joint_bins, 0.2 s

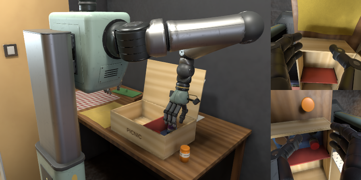R joints 102 44 -121 128 -69 5 -11, 348 -210 978, -20 -1 -98, -98 -2 20, 61, tips 0 -40 145, 23 39 147, 0 38 147, -23 39 147. L joints 109 59 -120 139 -73 -4 -12, 350 261 1013, 0 0 -100, 100 1 0, 59, tips 0 40 145, 23 -37 147, 0 -37 147, -23 -38 146. Torso joints 841. Base. Camera -407 -758 1437, 64 70 -32, 74 -68 0

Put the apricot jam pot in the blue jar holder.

121 146 117 121 132 114 103 126 128 128 128 128 128 128 128 128 128 128 128 128 128 128 128 128 128 128 128 121 128 128 128 128 128 128 128 128 128 128 128 128 128 128 128 128
